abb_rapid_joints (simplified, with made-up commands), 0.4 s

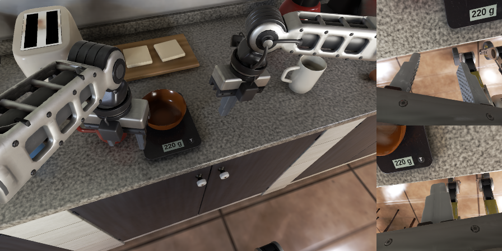R joints 108 10 -97 78 -67 81 -114, 465 38 163, 0 19 -98, 0 -98 -19, 0. L joints -39 137 38 98 123 -76 9, 447 275 165, 0 0 -100, -42 -91 0, 56. Torso joints 416. Camera 180 239 593, 52 -20 -83, -32 -95 3
T_ROB_R: MoveAbsJ [108.2,10.5,-97.0,77.8,-67.2,80.6,-114.1], v10, fine, tool0;
T_ROB_R: g_MoveTo 0.0;
T_ROB_L: MoveAbsJ [-39.2,136.6,38.1,97.9,123.4,-76.0,8.9], v10, fine, tool0;
T_ROB_L: g_MoveTo 55.9;
Set_torso [416.0];

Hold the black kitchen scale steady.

T_ROB_R: MoveAbsJ [99.2,4.5,-98.5,72.6,-71.4,68.9,-114.8], v300, fine, tool0;
T_ROB_L: MoveAbsJ [-50.2,140.5,39.6,100.4,117.9,-65.2,1.0], v300, fine, tool0;
